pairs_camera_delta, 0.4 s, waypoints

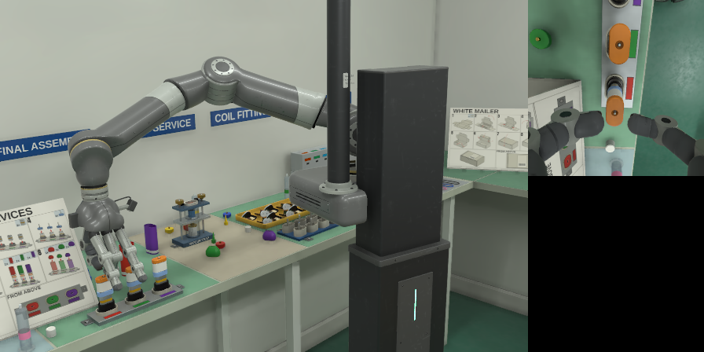R -373 220 1305, 4 97 23, 68 14 -72, 23, tips 0 -24 158, 30 122 159, 0 22 160, -30 123 158. Base. Camera 1434, -3 -97 -24

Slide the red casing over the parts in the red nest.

position x=+4 y=-38 z=-8 rotation rx=+0.0 ry=-0.5 rz=-0.2 grip=-1 thumb thumb_x=+0 thumb_y=+0 thumb_z=+0 index index_x=+0 index_y=+3 index_z=-2 middle middle_x=+0 middle_y=+0 middle_z=+0 ring ring_x=+0 ring_y=+2 ring_z=-2 | base forward=+0 left=+0 turn_left=+0.0
